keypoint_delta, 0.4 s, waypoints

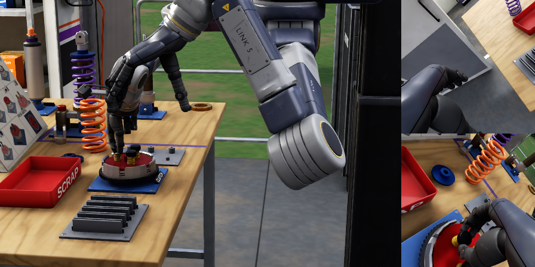R -211 513 1593, 0 100 0, -30 0 95, 16, tips 13 32 123, 23 64 125, 6 62 124, -10 40 61, -21 39 55. L -86 275 1087, 0 100 0, 99 0 -15, 96, tips 15 12 123, 21 -106 124, 4 -106 125, -13 -107 122, -28 -104 102. Base. Camera 603, 0 29 96, 100 1 0

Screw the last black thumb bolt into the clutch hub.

R498500499481499497521499508t500498500i500501501m500501500r500500500l500500500 L500500500500500500500500500 B500500500
